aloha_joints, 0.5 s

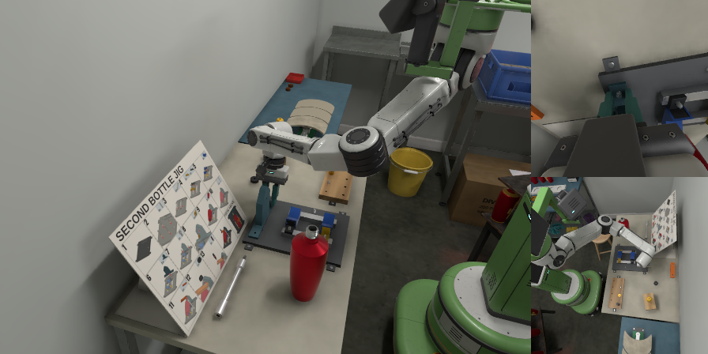R joints -63 69 104 90 -57 -83 57, 770 149 35, 0 21 -98, -100 0 0, 22. Torso joints 497. Base. Camera 530 1092 797, 22 -79 -57, -96 -29 4
[-1.108, 1.197, 1.814, 1.565, -1.002, -1.455, 0.989, 0.23, 0.497, 0.000, 0.000, 0.000]

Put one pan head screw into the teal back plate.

[-1.138, 1.219, 1.802, 1.706, -1.061, -1.502, 0.913, 0.23, 0.496, 0.000, 0.000, 0.000]
